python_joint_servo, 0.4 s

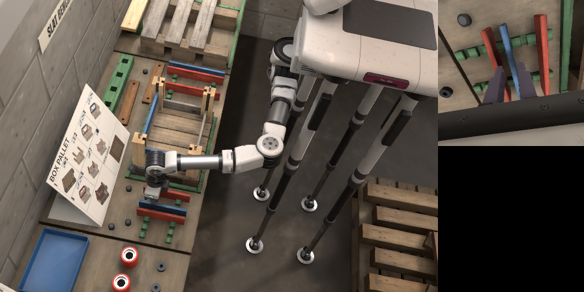R joints -92 89 95 80 90 85 12, 601 473 99, -1 0 -100, 0 -100 0, 20. Torso joints 683. Base. Camera 413 1268 1583, 0 -59 -81, -98 -17 12
arm.servo_j([-1.614, 1.552, 1.656, 1.396, 1.577, 1.489, 0.215])
arm.gripper.move(0.020)
torso.move(0.683)
base.move(0.000, 0.000, 0.000)

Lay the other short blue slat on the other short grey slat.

arm.servo_j([-1.738, 1.542, 1.682, 1.516, 1.596, 1.464, 0.217])
